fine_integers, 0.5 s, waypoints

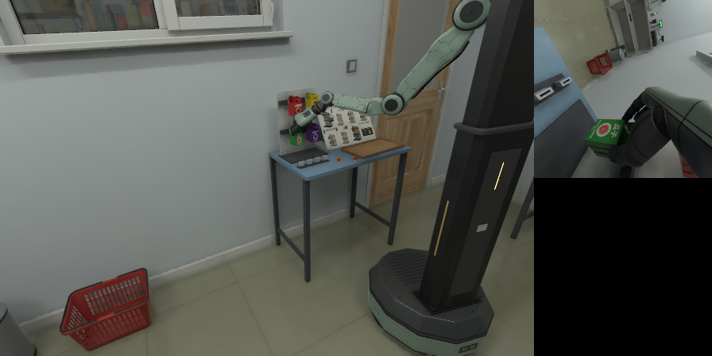R 623 507 174, 60 14 -79, -23 97 0, 35, tips 19 19 149, 20 91 150, 8 54 75, -14 52 67. Base. Camera -875 985 622, 89 -16 -43, -21 -98 -8
62287,50704,17428,-2815,24645,950,3452,1943,1873,14893,1968,9104,15018,831,5367,7546,-1364,5166,6710,0,0,0

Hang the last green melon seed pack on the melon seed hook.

62266,50697,17488,-2817,24640,948,3978,1929,1426,14901,1956,9571,15025,831,5369,7537,-1362,5170,6702,1,-2,0
